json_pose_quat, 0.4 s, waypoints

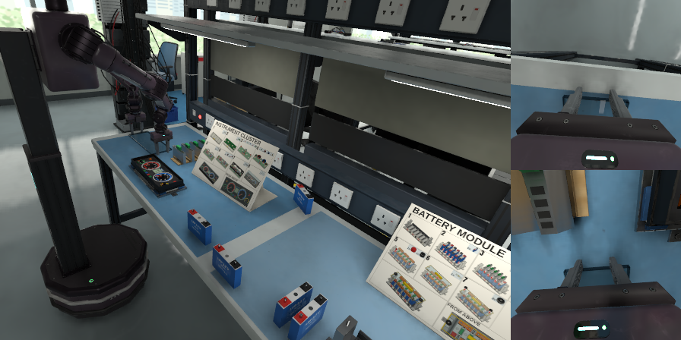R 435 29 15, 0 -1 -100, -100 -2 0, 50. L 426 375 14, -1 2 -100, 100 2 -1, 50. Base. Camera -199 -1408 764, 61 63 -48, 75 -65 9
{"right": {"position": [0.435, 0.029, 0.015], "rotation": [0.002, 0.714, -0.700, 0.002], "gripper": 0.050}, "left": {"position": [0.426, 0.375, 0.014], "rotation": [0.007, -0.699, -0.715, -0.003], "gripper": 0.050}, "base": [0.000, 0.000, 0.000]}

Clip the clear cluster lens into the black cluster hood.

{"right": {"position": [0.424, 0.005, 0.075], "rotation": [-0.001, 0.711, -0.703, 0.000]}, "left": {"position": [0.418, 0.341, 0.074], "rotation": [0.002, -0.700, -0.714, 0.000], "gripper": 0.051}}
